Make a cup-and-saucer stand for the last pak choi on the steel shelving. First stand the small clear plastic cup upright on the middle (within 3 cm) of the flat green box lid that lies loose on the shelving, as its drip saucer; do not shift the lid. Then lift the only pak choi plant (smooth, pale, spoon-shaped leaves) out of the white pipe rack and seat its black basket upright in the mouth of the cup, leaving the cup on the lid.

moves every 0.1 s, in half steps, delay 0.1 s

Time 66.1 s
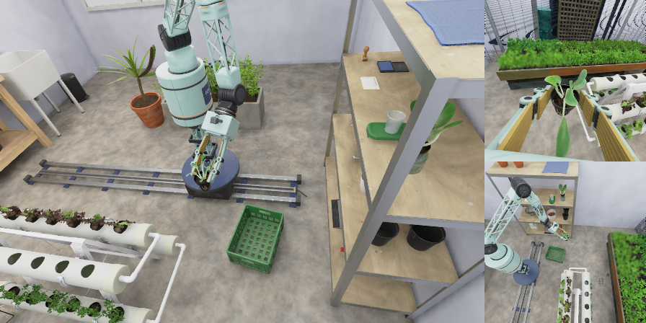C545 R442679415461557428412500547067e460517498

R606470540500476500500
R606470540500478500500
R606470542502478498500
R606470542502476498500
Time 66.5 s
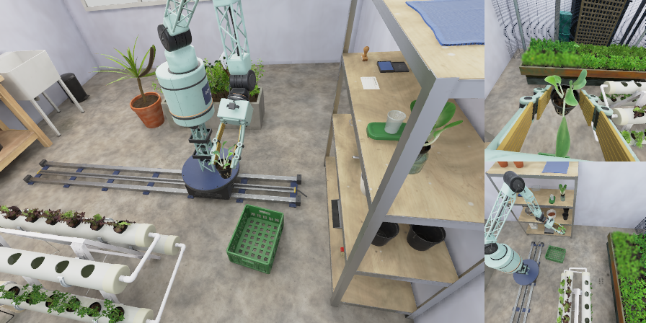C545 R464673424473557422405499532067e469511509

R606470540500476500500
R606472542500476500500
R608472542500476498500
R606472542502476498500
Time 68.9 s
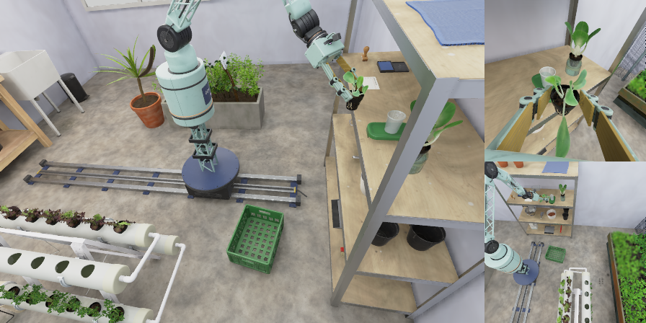C545 R596642474548558435420498439067e494495560

R609488458502484496500
R603490444500486496500
R592492433500488496500
R582494428500490496500
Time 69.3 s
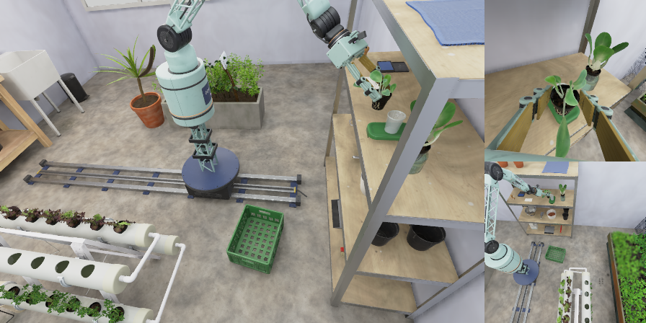C545 R618640466555558440426499432067e499503555

R560496436
R542496454498496496500
R522496476
hold
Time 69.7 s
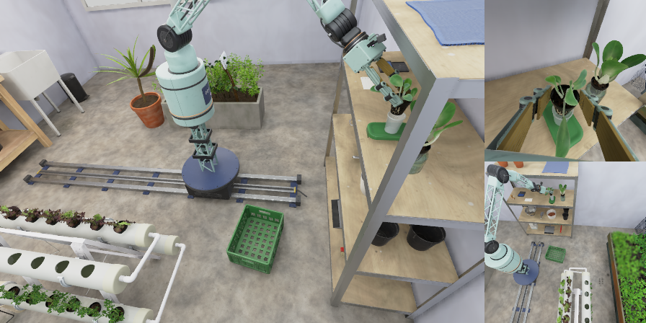C545 R629639456557559442429500430067e504511548

hold
hold
hold
R500500498
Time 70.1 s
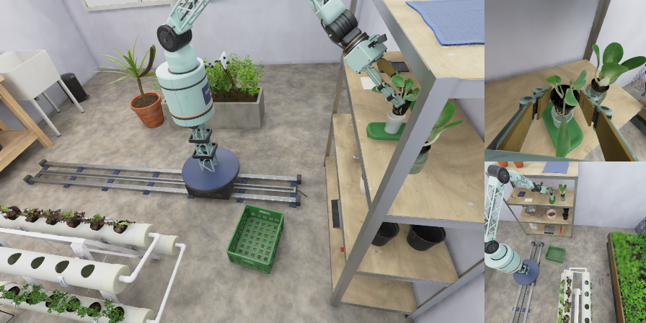C545 R630639455558558442429500429067e504512547

R500500496
hold
hold
hold
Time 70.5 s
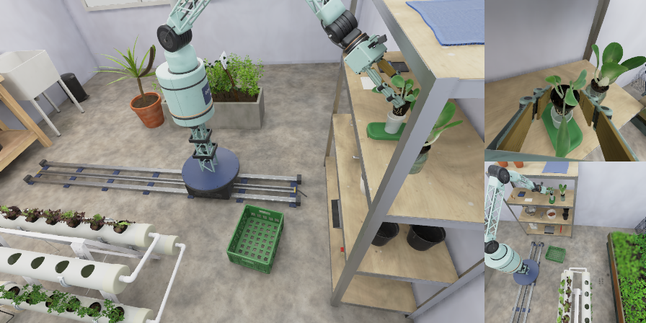C545 R630639454558557442429500430067e504512547

R498518502
R496536504
R498548504
R500542502
R500534500
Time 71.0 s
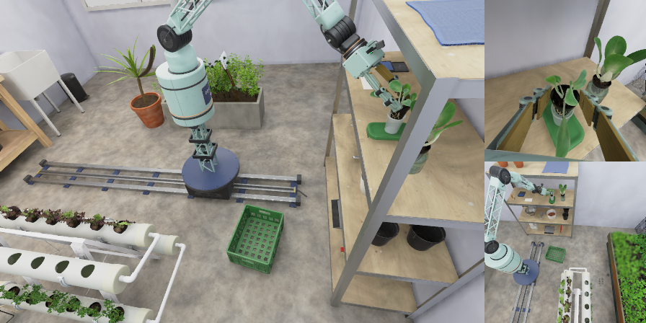C545 R629645455558557442429500429067e506515546

R500528500
hold
R498502500
hold
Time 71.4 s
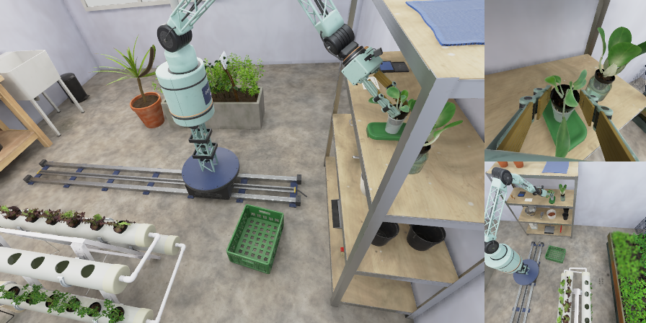C545 R630651455558557442429500430067e508518545

hold
R500502500500500500527
hold
hold
hold
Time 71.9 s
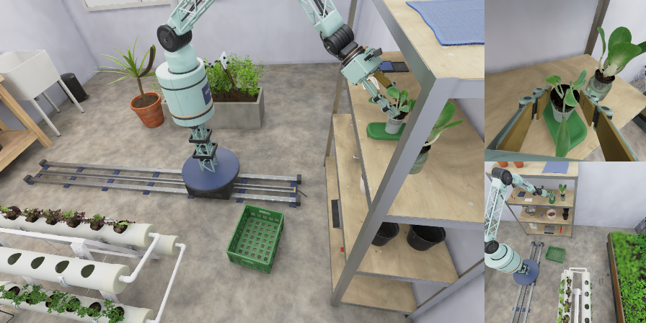C545 R629651455558557442429500429074e508519545

hold
hold
R495492507
R483478516
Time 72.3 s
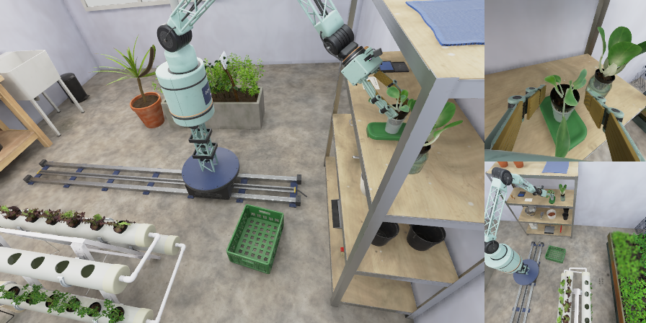C545 R629651455558557442429500429094e508519545

R471466529
R461462538
R454468546500500502509
R447474555
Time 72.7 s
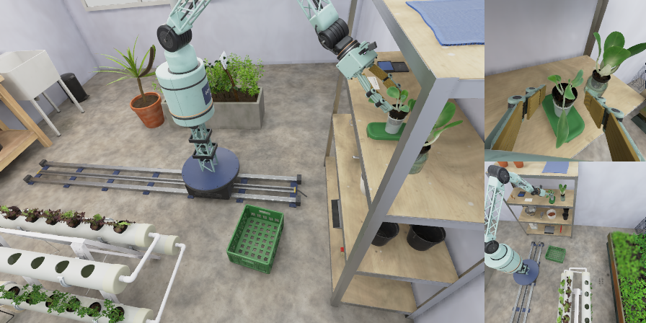C545 R624645460558557442429500429094e504511549

R438482564502500502511
R432490570
R428494571502502502503
R432494566500502502500
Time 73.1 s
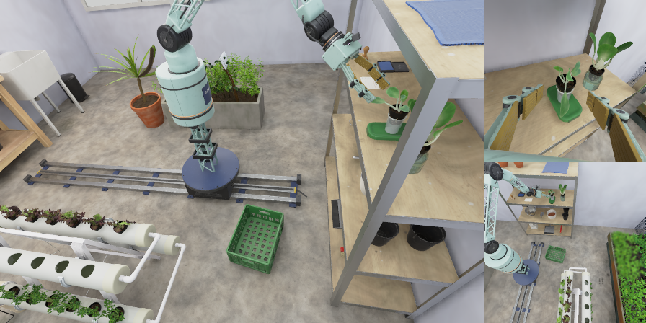C545 R612641473559557442430500429106e497500556

R443496555
R458500542
R474502526
R489502511
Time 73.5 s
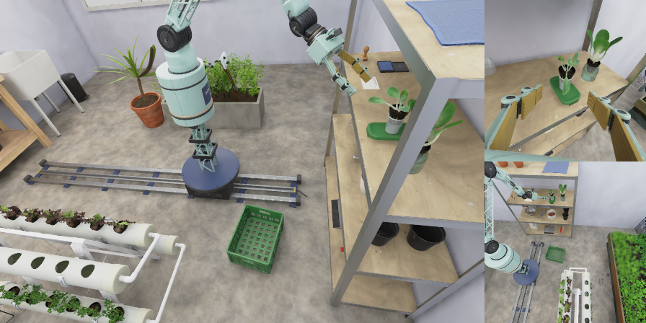C545 R600640484559556442430500429109e492493562

hold
hold
hold
hold
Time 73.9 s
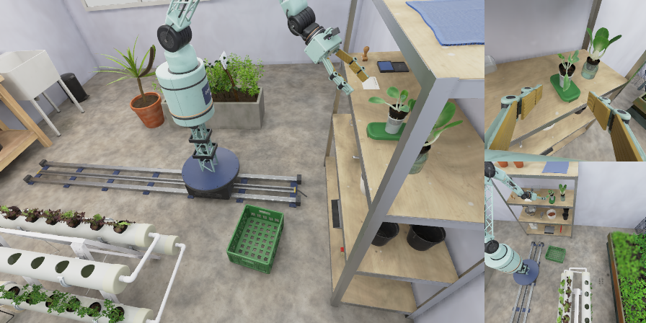C545 R598640486558557442429500429109e492492563

hold
hold
R500500502
hold
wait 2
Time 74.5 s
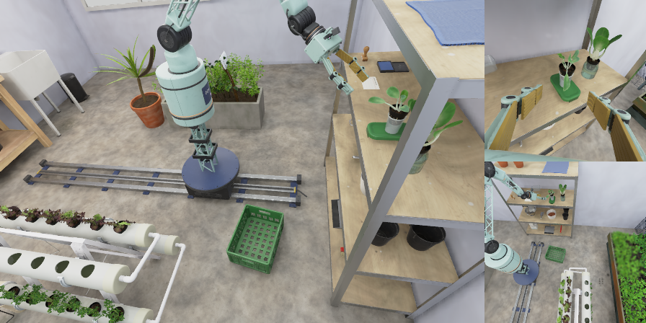C545 R598640486558557442429500429109e492492563

hold
hold
hold
hold
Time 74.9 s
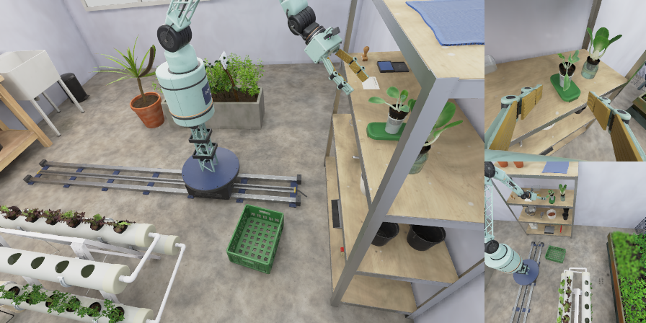C545 R599640486558557442429500429109e492492563

hold
hold
hold
hold
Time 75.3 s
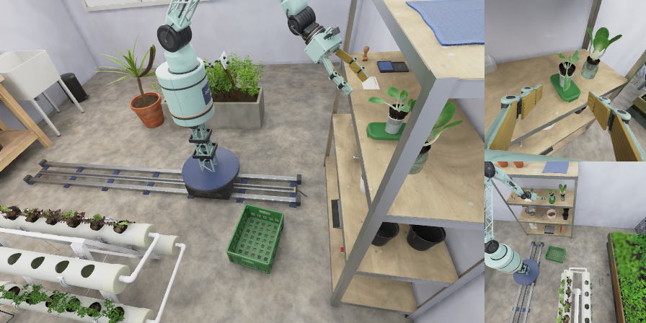C545 R598640486558557442429500429109e492492563

done
